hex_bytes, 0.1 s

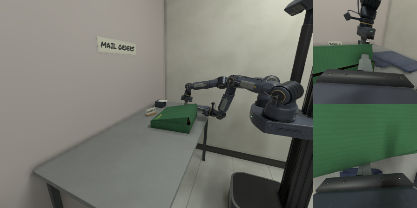R 294 442 1457, -16 99 0, -91 -15 40, 0. L 406 424 1345, -63 -5 77, 77 3 63, 0. Base. Camera 520, -1 27 96, 100 2 0

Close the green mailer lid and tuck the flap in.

800800800800800800FFF8007EF8227F28047F5F5B800800800
